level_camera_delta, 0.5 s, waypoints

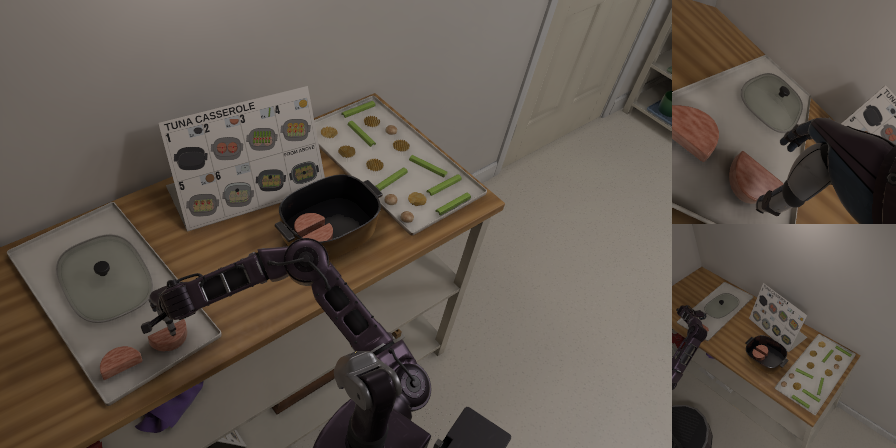R -303 1298 859, 0 100 0, -56 0 83, 66, tips 13 0 105, 20 78 106, 5 78 106, -8 34 55, -18 32 50. Base. Camera 1398, 5 74 67, 100 -6 0

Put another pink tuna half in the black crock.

R503571499500498499501t500500500i500500500m500499500r500500500l500500500 B500500500
